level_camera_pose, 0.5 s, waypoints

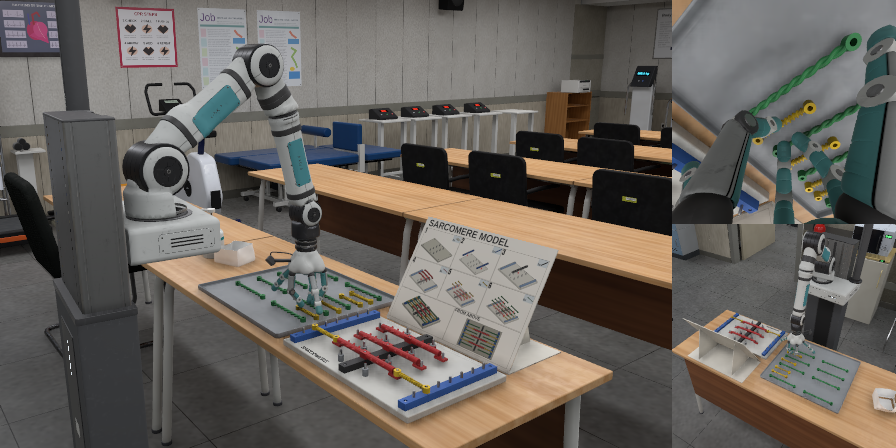R -87 642 1705, 0 100 0, 81 0 59, 20, tips 0 -18 146, 112 -36 129, 10 15 147, -11 15 147, -113 -36 129. Base. Camera 1404, 0 24 97, 100 1 0
R478661676500600500581500559020t500500500i500500500m500500500r500500500l500500500 B500500500

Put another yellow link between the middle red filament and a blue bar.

R478666676500600500581500558020m499499499l501500500
